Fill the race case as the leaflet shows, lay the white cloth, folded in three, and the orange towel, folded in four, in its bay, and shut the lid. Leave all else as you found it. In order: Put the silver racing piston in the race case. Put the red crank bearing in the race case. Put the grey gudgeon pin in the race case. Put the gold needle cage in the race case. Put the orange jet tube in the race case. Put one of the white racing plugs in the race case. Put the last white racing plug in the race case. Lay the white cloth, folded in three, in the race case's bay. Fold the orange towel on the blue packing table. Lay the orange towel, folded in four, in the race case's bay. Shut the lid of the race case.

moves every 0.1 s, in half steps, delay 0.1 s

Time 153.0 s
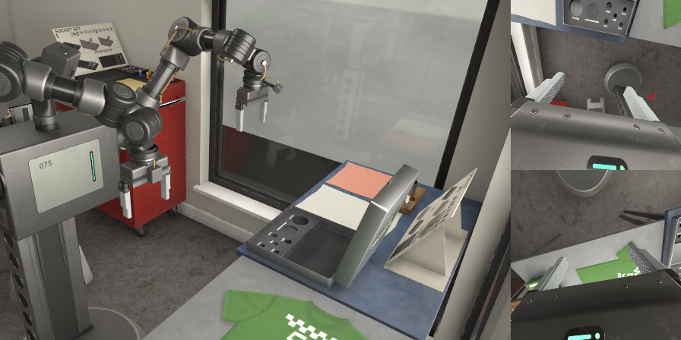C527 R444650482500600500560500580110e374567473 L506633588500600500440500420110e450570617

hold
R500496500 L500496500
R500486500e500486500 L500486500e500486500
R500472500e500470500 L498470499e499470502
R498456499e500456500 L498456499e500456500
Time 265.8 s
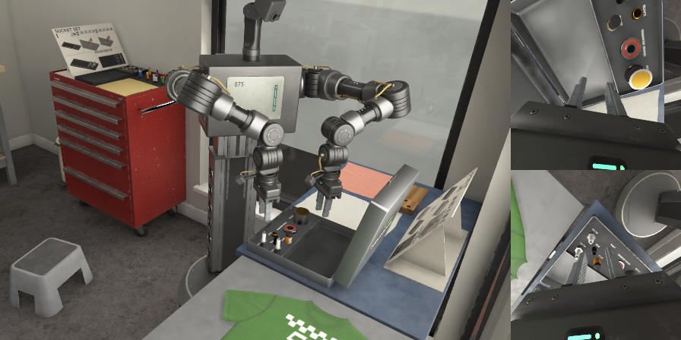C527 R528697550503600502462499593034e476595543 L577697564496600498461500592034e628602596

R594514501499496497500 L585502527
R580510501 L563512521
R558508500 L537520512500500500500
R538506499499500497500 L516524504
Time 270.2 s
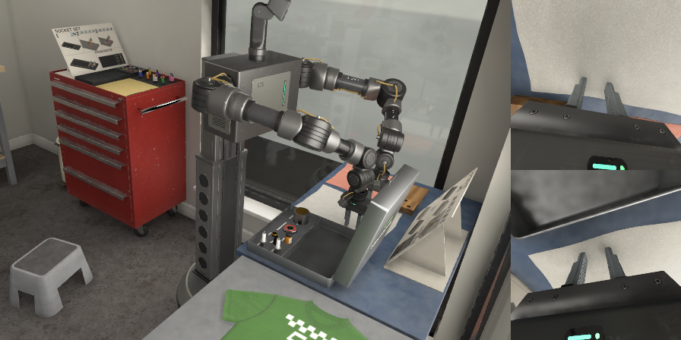C527 R608729591504600504420500560034e555630570 L636729629497600496420500560034e648625680

hold
R500506500500500500490 L500506500500500500490
R500506500500500500490 L500506500500500500490
R500506500500500500490 L500506500499500502490
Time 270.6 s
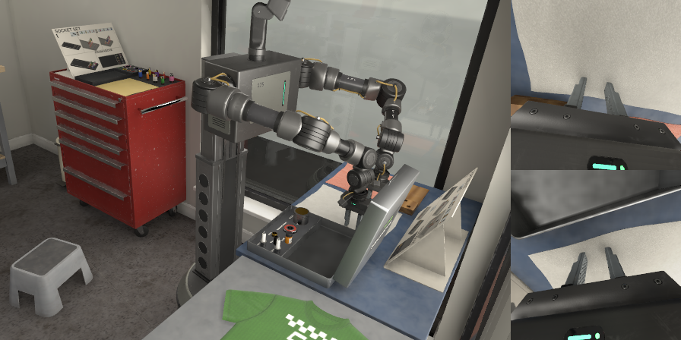C527 R608729591503600504420500560026e555630570 L636729629497600496420500560024e648625680

R500506500500500500490 L500506500499500502490
R500506500500500500490 L500506500500500500490
R500506500500500500492 L500506500500500500490
R501506498502500501493 L500506500500500500493
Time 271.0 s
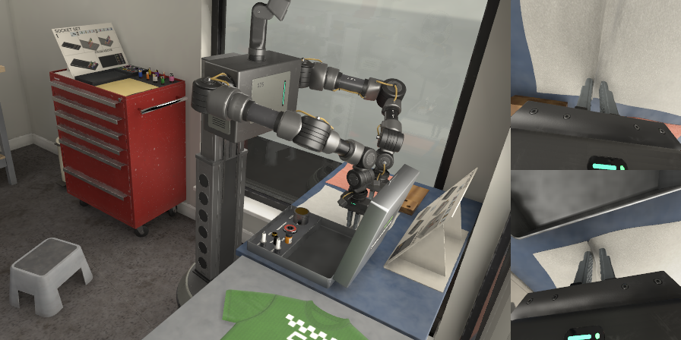C527 R608729591504600503420501560007e555630570 L636729629497600496420500560014e648625680

L500506500500500500493
R500506500500500500495
hold
hold
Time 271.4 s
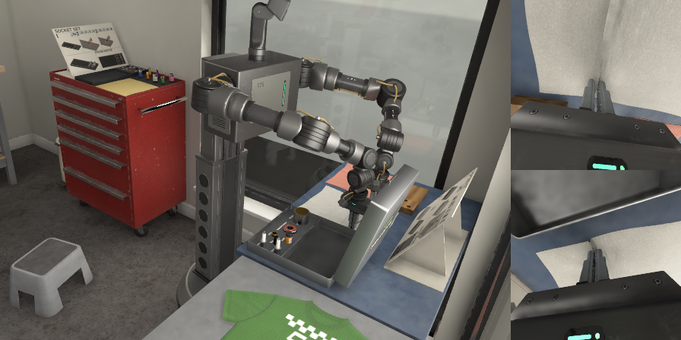C527 R608729591504600503420501560002e555630570 L636729628497600496420500560006e648625680

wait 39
R500498500 L499496502
R499482502 L499480502
R497460501 L499460502499500502495
R495438502 L496440503e506458510
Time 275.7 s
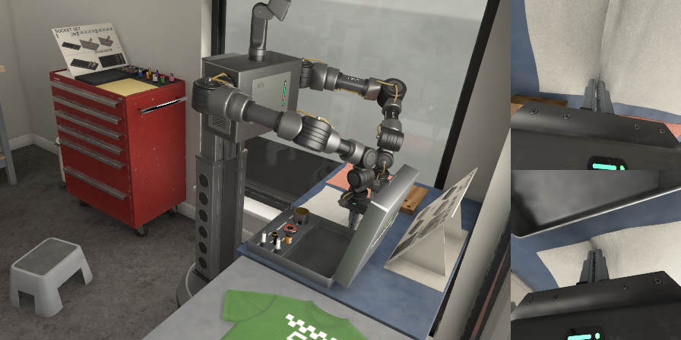C527 R608727591503600504420501560002e555627569 L636727629497600496420500560005e648622682

R491422504 L490422506e506444514
R488406510 L487406507
R487394509 L487394509
R484392510 L486392511
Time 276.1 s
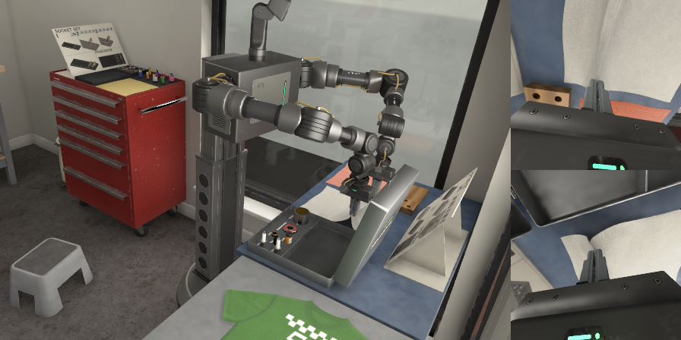C527 R606710592504600504420501560002e553614564 L634710630497600495420500560002e649610686

R487390509e488420487 L487390509e494424520
R487388509e488418494 L487388509
R486388511e486410502 L485388508
R484390510e481406506 L484390510e482414518
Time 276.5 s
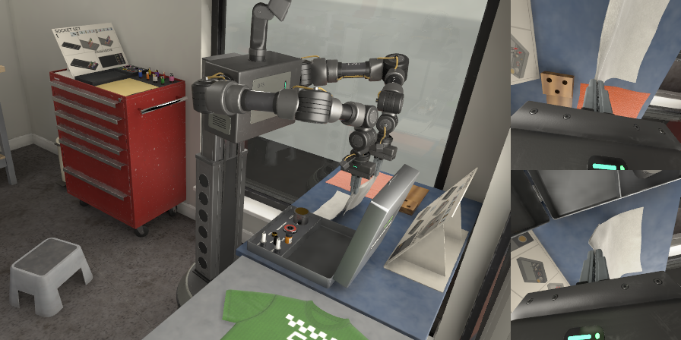C527 R603688594504600504420501560002e550597562 L631688632497600495420500560002e648595691

R485392508e477408506 L485392508e476412517
R480392503e471406508 L482392504e469406513
R471406487e462418494 L471406487e467416494
R458426463e451438468 L456426462500498500500e466434465
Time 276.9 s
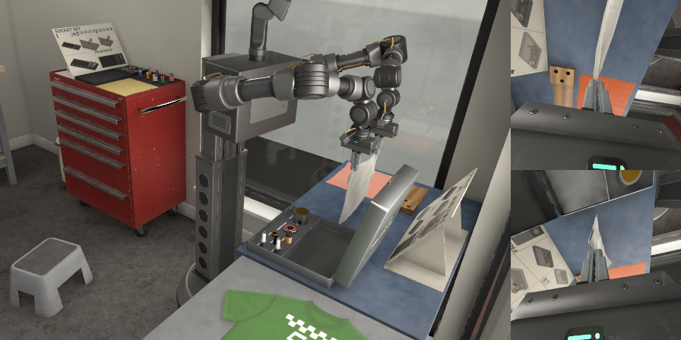C527 R600665595504600503420501560002e544578562 L628666633497600495420500560002e642576693

R445454436502498501500e444464442 L442452437
R437480416e436482427 L436478418
R434496408e433492423 L432494409500498500500
R434500410499498502500e430496426 L431502411500498500500
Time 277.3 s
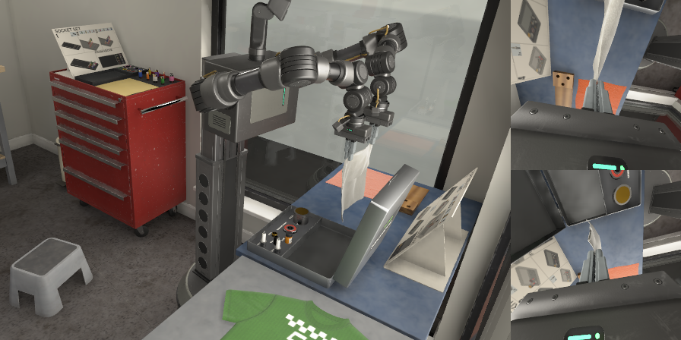C527 R588657582504600504419500559002e531573548 L616657620497600496419500559002e636570677

R433498412e427498431 L430500413500498500500
R430500413500498500500e423498436 L429500415
R431500411500498500500 L428500412
R432500409 L429500410500498500500
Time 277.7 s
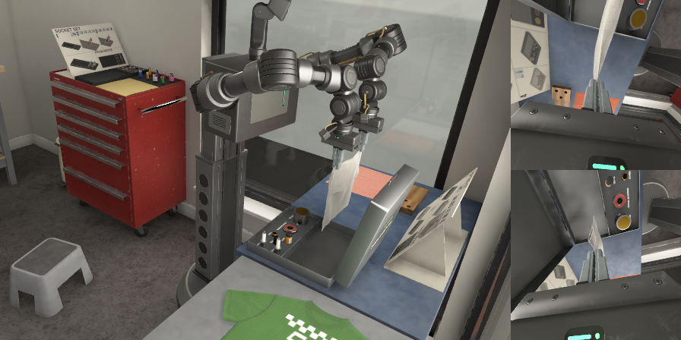C527 R575657564503600504419500558002e515573535 L602657602497600496419500558002e626570657

R433500407e418490458 L429500410
R432500409499498502500e417482469 L431500411498498499500
R436498418e423486474 L434500419497498501500
R442498428500498500500e434498475 L441500430
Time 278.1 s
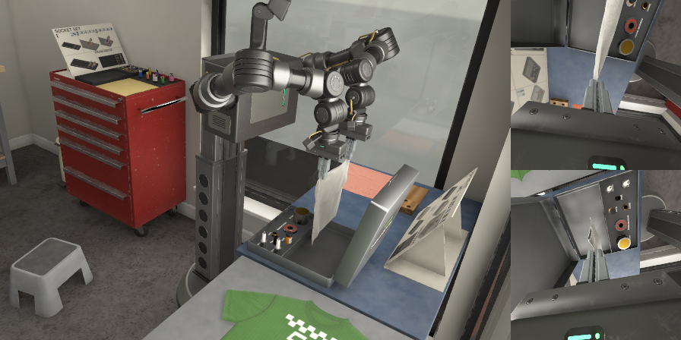C527 R561657545503600504418500557002e499571527 L588657584497600496418500557002e613571640

R456498442 L455500443
R470500458 L469500460
R485500477 L485500477
L495500493
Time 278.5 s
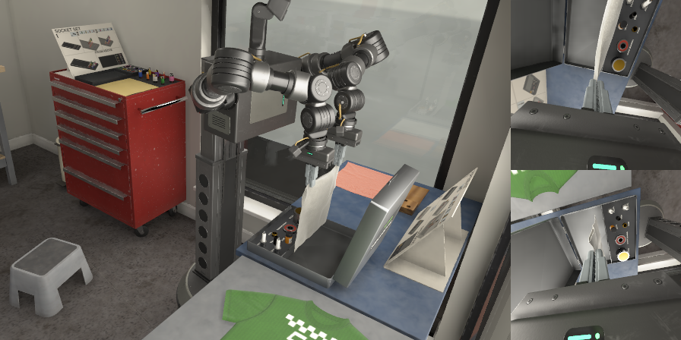C527 R552657534503600505417500557002e490572524 L579657573497600496418500557002e604572632

hold
L501498503
R500500500
hold
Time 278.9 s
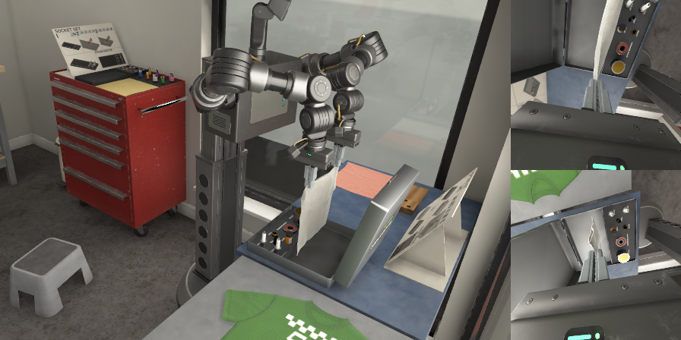C527 R552657534503600504417500557002e491571524 L579657573497600495418500557002e604572632

hold
hold
hold
hold
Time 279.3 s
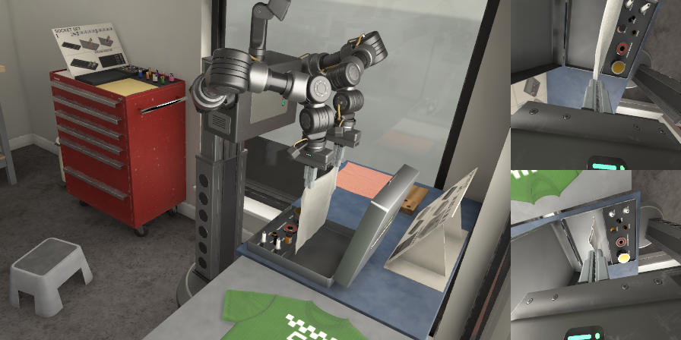C527 R552657534503600504418500557002e490572524 L579657573497600496418500557002e604572632

hold
R500516500 L500516500500498500500
R503532499500498500500 L502534501
R505546498 L504548500
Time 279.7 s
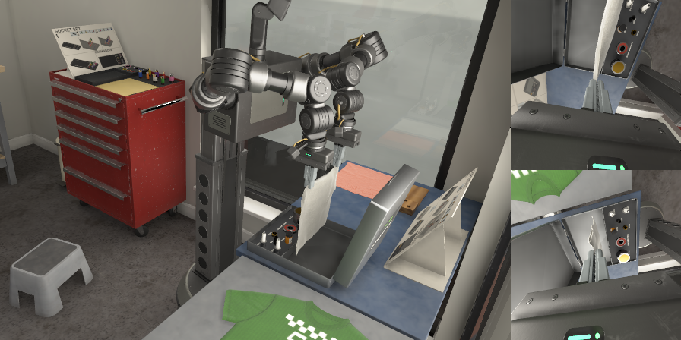C527 R552659534503600504417500556002e491573523 L579659573497600496417500556002e605575631

R509552496 L508552497500498500500
R518554491499498497500 L519554489499498497500e502528487
R529554483 L529554483
R537552476497500496500 L537552476497500496500
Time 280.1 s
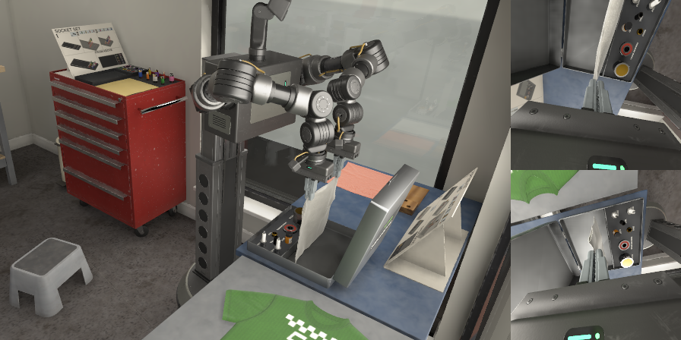C527 R555670532503600504417500555002e496580521 L582670571498600496417501555002e606581629

R540554473 L540552473497500496500
R543554473497500496500e537530503 L543554473497500496500
R544554471497500496500 L544554471497500496500
R543552473496500495500 L543554473497500496500
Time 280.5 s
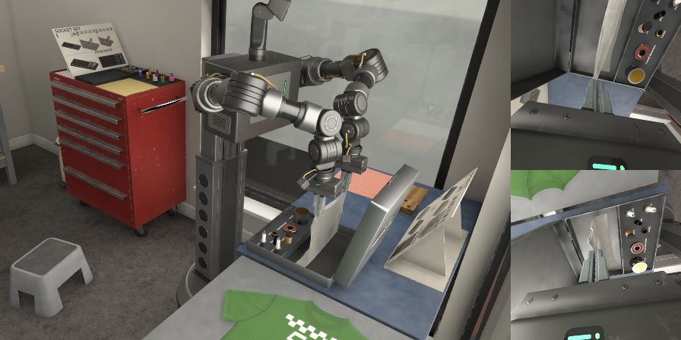C527 R563681527505600503417503555002e504587522 L590681566500600494417503555002e606590625

R541552472 L541552472497500496500
R541552472497500496500 L541552472497500496500
R540554473498500495500 L540552473497500496500
R527552482 L526552484
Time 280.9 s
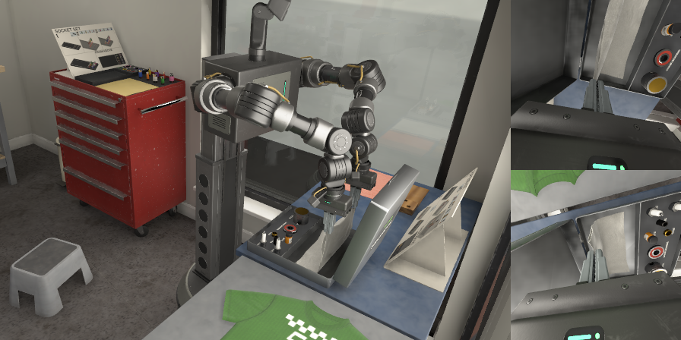C527 R572691521507600502417505555002e512596523 L598692560502600493417505555002e604599622

R509550496 L507550495
R486548511500500500500 L483550512e511540501
R466550523501500503500 L466550523499500502500
R456552529 L458552530501500503500
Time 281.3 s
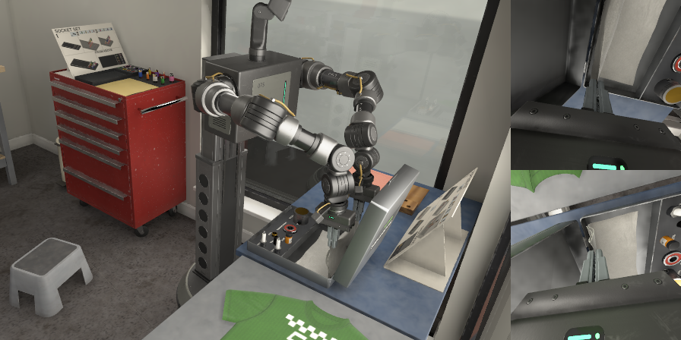C527 R572702521508600501417506555002e512603522 L598702560502600492417506555002e606607621

R456554529503500504500 L457552527503500504500
R457552527503500504500e487524491 L457552527503500504500
R456554529503500504500 L456554529503500504500
R458552530503500504500 L458552530503498504500
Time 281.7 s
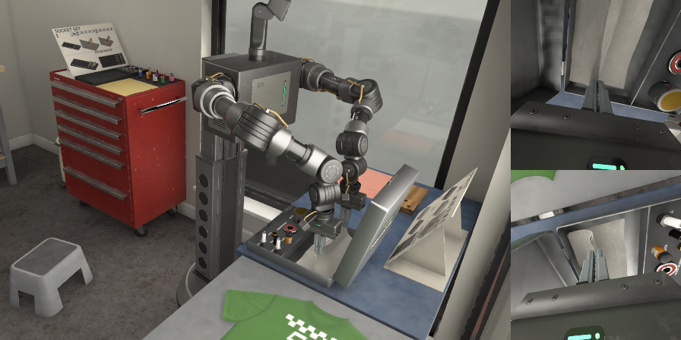C527 R564713526506600503417503555002e509609520 L590713566500600494417503556002e607615621

R459550528503500504500e481540488 L461550527503500504500
R467540521e479542489 L466542523
R474532516e484532492 L476532517501500503500
R480522512e489522495 L480522512
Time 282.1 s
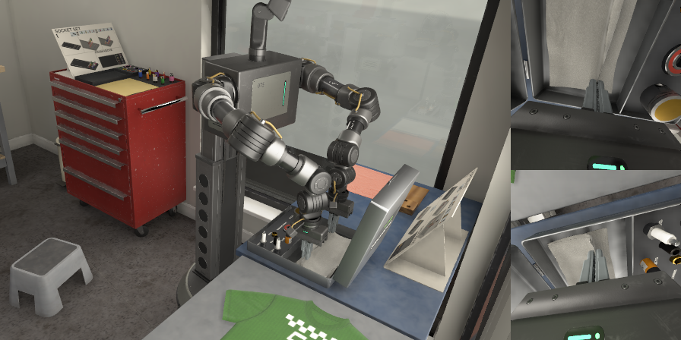C527 R556723532504600504417501555002e505616518 L582723571498600495417501556002e606621621

R485516512 L486518511
R492510507 L492510507
hold
R500500500
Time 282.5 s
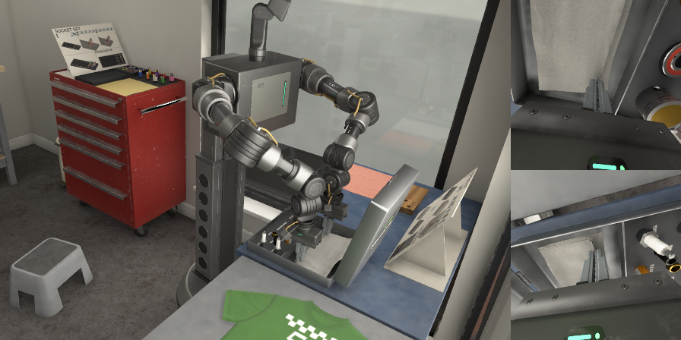C527 R553726533504600504417501555002e504619518 L580726573497600495417500555002e606623621

hold
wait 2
R500500500502500501510 L500500500500500500510
hold
hold
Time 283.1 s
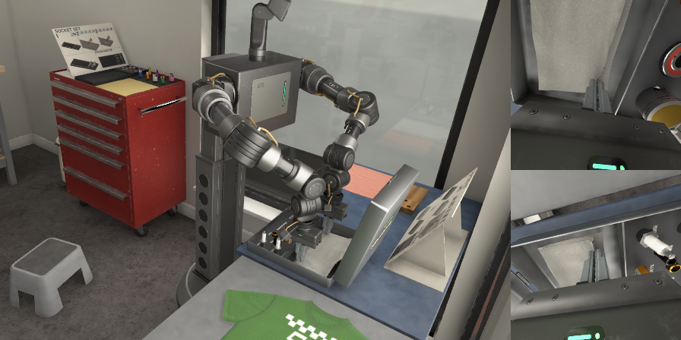C527 R553726533503600505417500556006e504619518 L580726572497600495417500555003e606623621

hold
R499498502 L499498502
R492494507 L492494507
R486488511 L486488511
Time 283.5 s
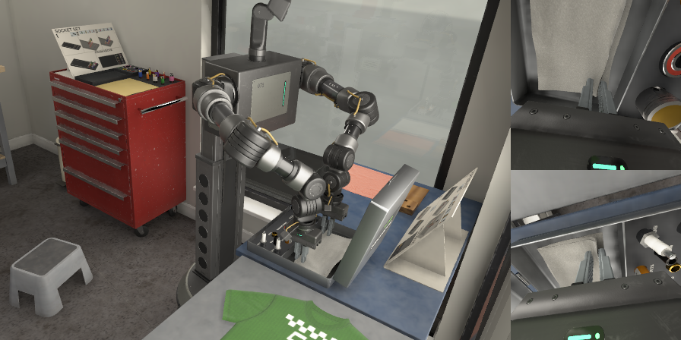C527 R553725534503600505417500555012e504618518 L580726573497600496417500555012e606623622

R484476510 L486476511
R491460504 L490460506
R496436503 L494438504
R502418505499500502522 L501420503500502500522
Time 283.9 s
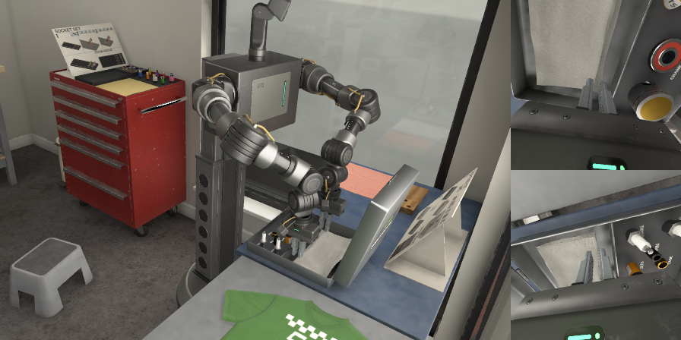C527 R551720535503600505417500555012e500613516 L577720574497600495417500555012e608617622

R515412514499504502500 L514414507500504500500e518428514
R530422529500510500500 L535422515500508500500
R551450550500518500500 L562448527502516501500
R569476567499524502500e576488536 L587474536502524501500
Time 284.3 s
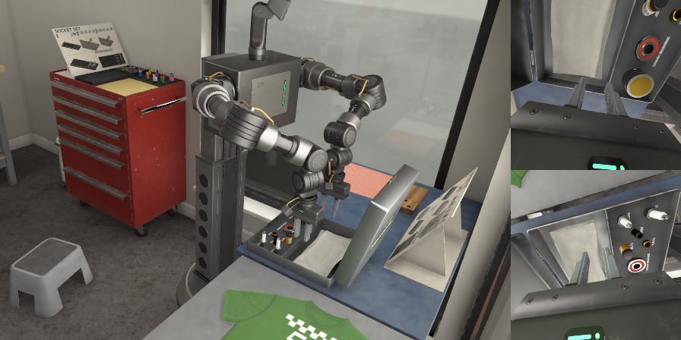C527 R554703539504600504420501559034e504604518 L582703576497600495419501559034e614605627

R582494578501526503500e593498547 L603492539502528501500
R585498579502528501500 L606498543500528500500
R583498580501528498500 L606498543500528500500e551480555
R580498581500528500500 L602498543500528500500
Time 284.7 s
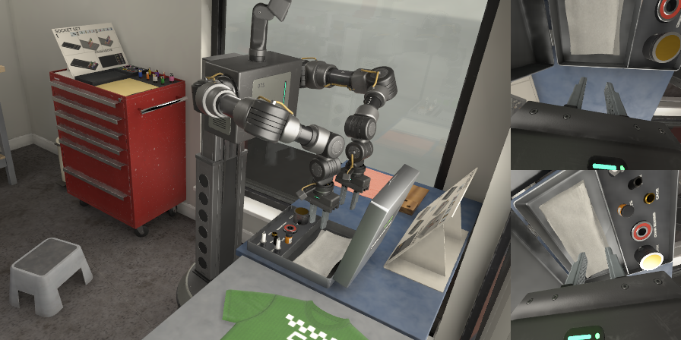C527 R571701554503600504432500574034e522604528 L602702584496600496432500573034e625601639

R578498580500528500500 L603496541500528500500
R581500579500528500500 L604500542500528500500
R583500580500528500500 L606500543501528498500
R582498578498528499500e571510581 L603498541501528498500e531504545
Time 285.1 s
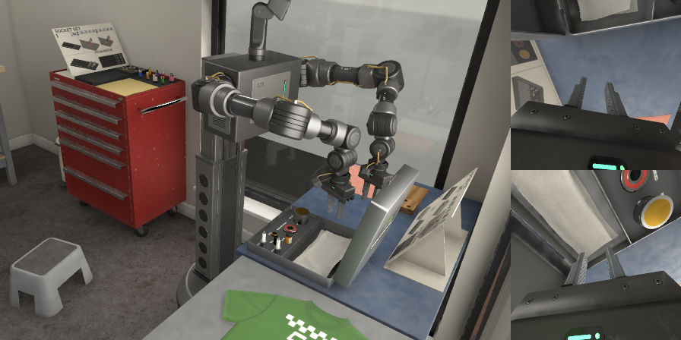C527 R587701570504600503448499586034e539608542 L623701593495600497448500585034e633599649

R572498570499524497500e561506578 L591496537500526500500e529510544
R559498559501520498500 L576498532500522500500e526518538
R544498545501516498500 L558498523500516500500e515510523
R530500529500510500500 L537500515501510498500
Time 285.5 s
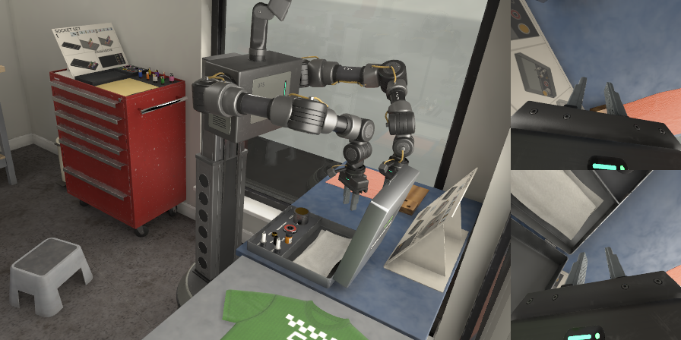C527 R602701584505600502463500593034e549609557 L641701600495600498463500593034e638602656

R514500512500504500500 L519500507
hold
L500500500500500500500
L498500499
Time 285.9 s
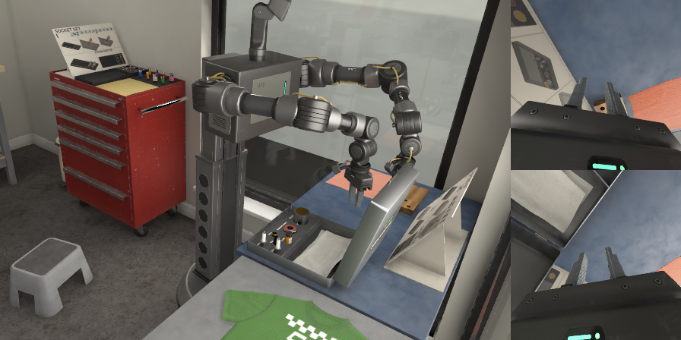C527 R604701587505600502466500594034e551610559 L645701602495600499466500594034e638601657

hold
B500500503
B500500512
B500500526
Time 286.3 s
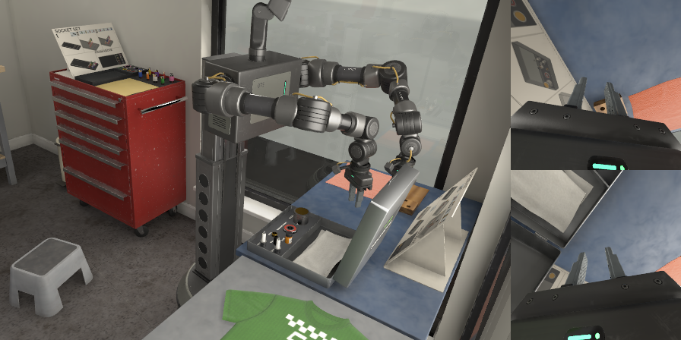C527 R605701587505600502465500594034e552610560 L645701602495600499466500594034e638601658

R500500504 B500500539
R504500506 L504500506 B500500550
B500500560
R501500503 B500500568
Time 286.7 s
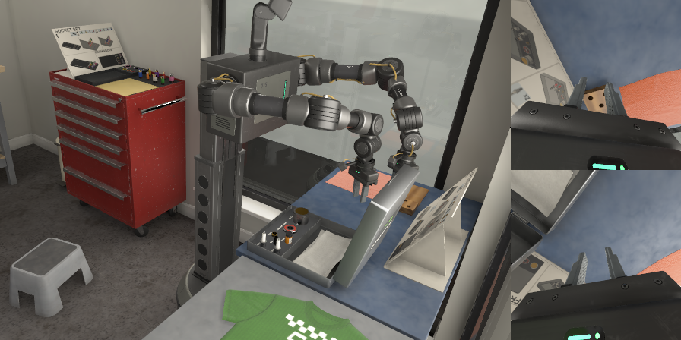C527 R614701601504600503454500589034e567610569 L652701621495600498454500589034e638601679

L499498502 B500500572
B500500575
R499498502 B500500576
B500500574
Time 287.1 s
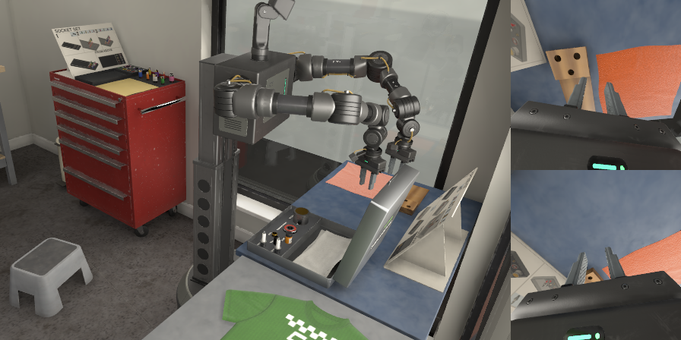C527 R625701628504600504436500577034e586610586 L658701656496600497436500577034e632601709

B500500571
B500500564
B500500554
B500500543
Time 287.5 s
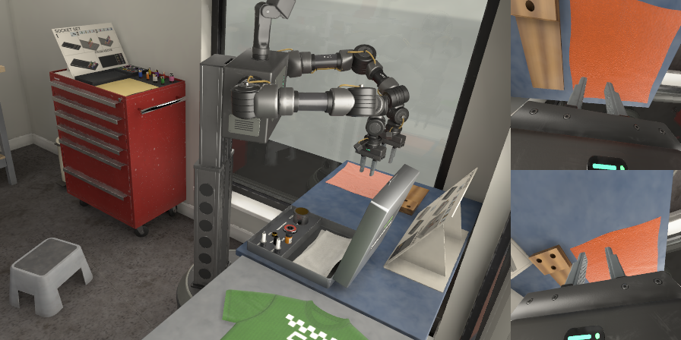C527 R630701655503600504421500562034e600610605 L657701689497600496421500562034e620601734

R498500495 L500500496 B500500532
L500500496 B500500520
R500500496 L500500496
hold
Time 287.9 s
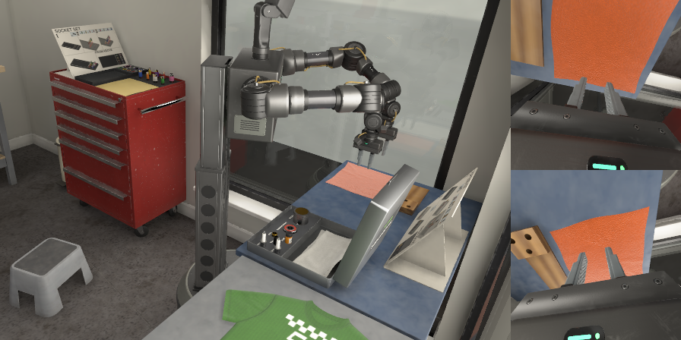C527 R630701666503600504416500555034e604610612 L654701702497600496416500555034e616601742

hold
hold
R500500500 L500500500
hold
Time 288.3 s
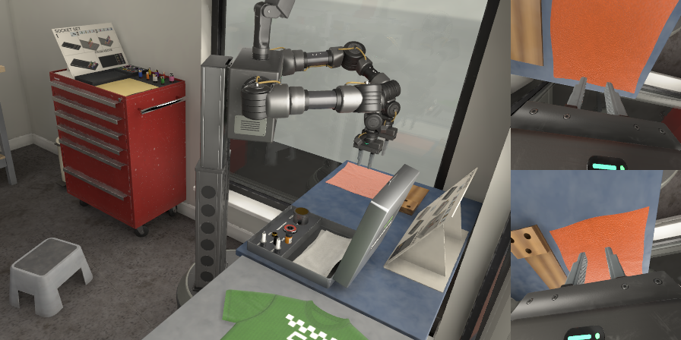C527 R630701665503600504416500555034e604610611 L654701701497600496417500555034e616601742

hold
R500518500 L500518500
R501538503 L502538501
R504566506 L503566504e506560501
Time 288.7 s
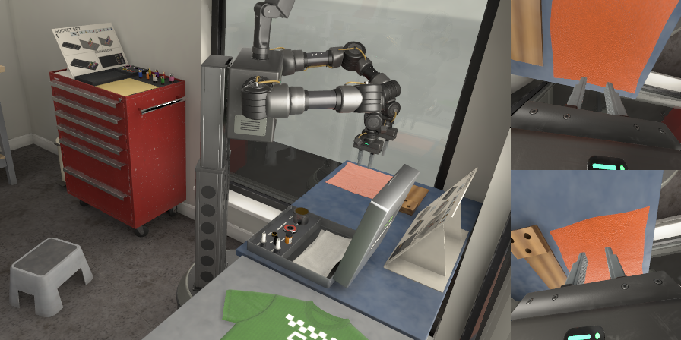C527 R630703665503600504417500555034e604612612 L654703701497600496417500555034e616604741

R507584508 L506582505
R506592505 L504592506
R504582505 L505582503
R502566501 L500566500
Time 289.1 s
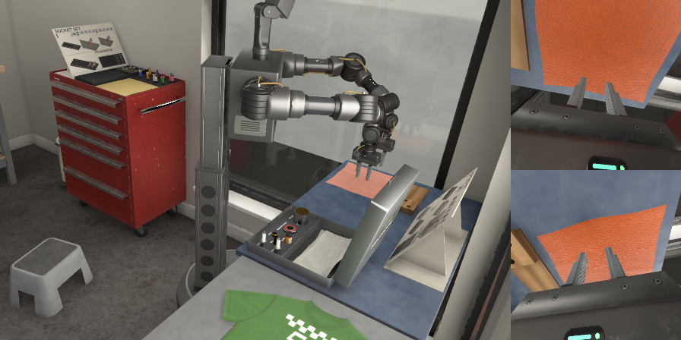C527 R632720667502600504416499555034e603625616 L655720702497600496417499555034e617618739

R500548500 L500550500
R498532499 L500532500
R499522502 L500522500
R500512500 L500510500
